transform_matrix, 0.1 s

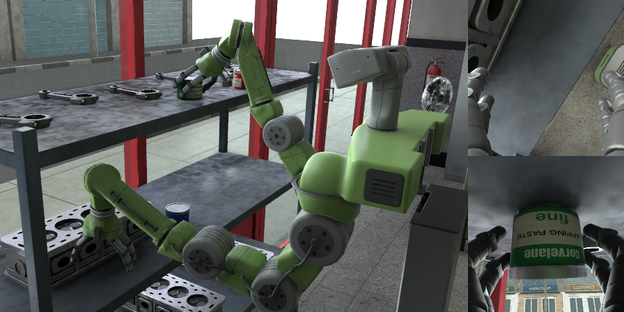R 689 -223 1585, 72 -4 -69, 6 100 1, 88, tips 19 -53 147, 18 51 147, -18 51 147, -18 -49 147. L 657 219 1197, 19 -17 -97, -90 -43 -11, 126, tips 18 74 147, 18 -74 147, -18 -74 147, -18 74 147. Camera -185 1065 1861, 46 -83 -31, -87 -49 3
right matrix: -0.692 0.061 0.719 0.689 0.047 0.998 -0.039 -0.223 -0.720 0.007 -0.694 1.585; gripper: 0.088; thumb: 0.019 -0.053 0.147; index: 0.018 0.051 0.147; middle: -0.018 0.051 0.147; ring: -0.018 -0.049 0.147
left matrix: 0.395 -0.898 0.193 0.657 -0.889 -0.427 -0.167 0.219 0.232 -0.105 -0.967 1.197; gripper: 0.126; thumb: 0.018 0.074 0.147; index: 0.018 -0.074 0.147; middle: -0.018 -0.074 0.147; ring: -0.018 0.074 0.147

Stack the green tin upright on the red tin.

right matrix: -0.692 0.061 0.719 0.690 0.047 0.998 -0.039 -0.223 -0.720 0.007 -0.694 1.585; gripper: 0.082; thumb: 0.019 -0.049 0.147; index: 0.018 0.047 0.147; middle: -0.018 0.047 0.147; ring: -0.018 -0.044 0.147
left matrix: 0.395 -0.898 0.193 0.658 -0.889 -0.427 -0.167 0.219 0.232 -0.106 -0.967 1.197
